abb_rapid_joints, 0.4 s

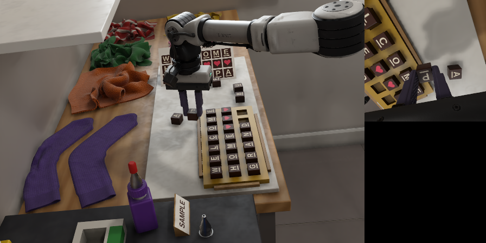R joints -67 88 96 94 93 84 65, 749 188 73, 0 1 -100, 100 -4 0, 25. Torso joints 690. Camera 485 1137 671, 25 -81 -54, -97 -22 -12
MoveAbsJ [-66.9,88.4,96.4,93.6,92.6,84.0,65.1], vmax, fine, tool0;
g_MoveTo 25.4;
Set_torso [689.9];

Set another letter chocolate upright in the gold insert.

MoveAbsJ [-74.8,87.4,96.0,107.5,94.7,85.2,8.1], vmax, fine, tool0;
g_MoveTo 23.3;
